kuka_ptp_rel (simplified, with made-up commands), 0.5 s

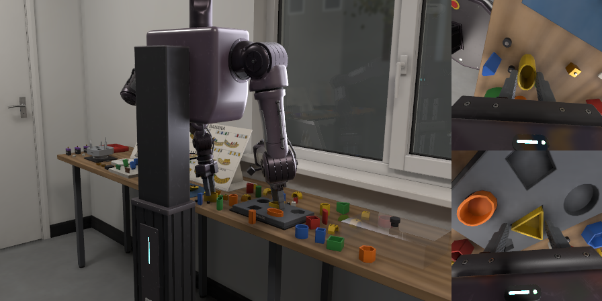R joints 3 10 -44 94 29 -87 53, 406 -66 43, 14 -11 -98, 61 79 0, 64. L joints 39 62 -79 105 -52 -23 43, 350 231 40, 4 -17 -99, 97 25 0, 31. Torso joints 826. Base. Camera -961 -956 556, 75 63 -19, 65 -76 1

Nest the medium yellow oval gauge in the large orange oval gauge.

R: PTP_REL {A1 0.47, A2 3.27, A3 2.51, A4 7.51, A5 -0.55, A6 -6.24, A7 -2.61}
R: GRIP(68.9)
L: PTP_REL {A1 2.81, A2 3.16, A3 2.66, A4 6.59, A5 -6.50, A6 0.77, A7 4.54}
L: GRIP(0.0)
